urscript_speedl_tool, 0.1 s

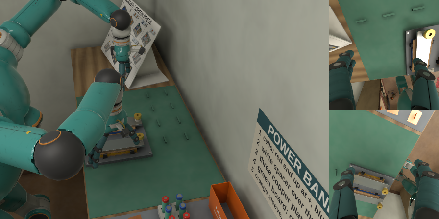R -134 734 826, 1 100 1, -79 1 -61, 126, tips 0 -75 146, 12 74 147, -12 74 147. L -146 735 1240, 0 100 -1, 1 -1 -100, 126, tips 0 75 146, 12 -74 147, -12 -74 147. Base. Camera 1690, 1 58 82, 100 -1 0

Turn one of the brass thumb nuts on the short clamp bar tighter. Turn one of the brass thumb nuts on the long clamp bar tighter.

halt
